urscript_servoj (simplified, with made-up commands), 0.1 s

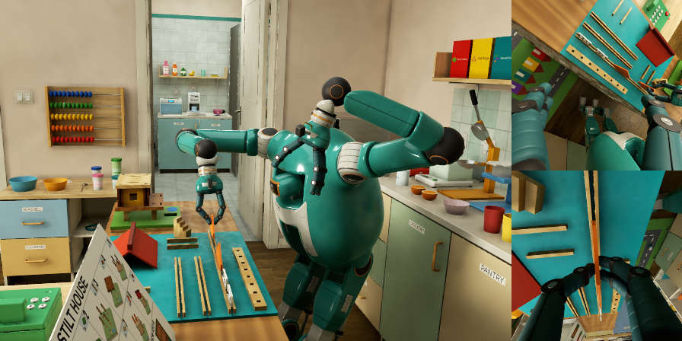R joints 94 59 -65 121 -89 74 106, 412 -49 95, 6 31 -95, -92 38 7, 0, tips 0 -8 145, 12 8 146, -12 8 147. L joints 130 113 -76 122 -58 89 -35, 366 318 316, 30 -23 -92, 16 -94 29, 126, tips 0 75 145, 12 -73 147, -12 -73 147. Torso joints 444. Base. Camera 1092 1226 578, -54 -81 -21, -84 55 3
right: servoj([1.6332, 1.0237, -1.1366, 2.1128, -1.5592, 1.2937, 1.8458])
right: rq_move(255)
right: set_thumb([0.000, -0.008, 0.145])
right: set_index([0.012, 0.008, 0.146])
right: set_middle([-0.012, 0.008, 0.147])
left: servoj([2.2759, 1.9737, -1.3331, 2.1373, -1.0185, 1.5523, -0.6072])
left: rq_move(0)
left: set_thumb([0.000, 0.075, 0.145])
left: set_index([0.012, -0.073, 0.147])
left: set_middle([-0.012, -0.073, 0.147])
set_torso([0.444])
set_base([0.000, 0.000, 0.0000])

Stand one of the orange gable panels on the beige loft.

right: servoj([1.6766, 1.1351, -1.1106, 2.1425, -1.4908, 1.3065, 1.9012])
right: set_thumb([0.000, 0.014, 0.133])
right: set_index([0.012, -0.008, 0.138])
right: set_middle([-0.012, -0.009, 0.138])
left: servoj([2.2824, 1.9732, -1.3263, 2.1368, -1.0159, 1.5589, -0.6025])
left: set_index([0.012, -0.074, 0.147])
left: set_middle([-0.012, -0.074, 0.147])
set_torso([0.442])
set_base([0.000, 0.000, -0.0001])
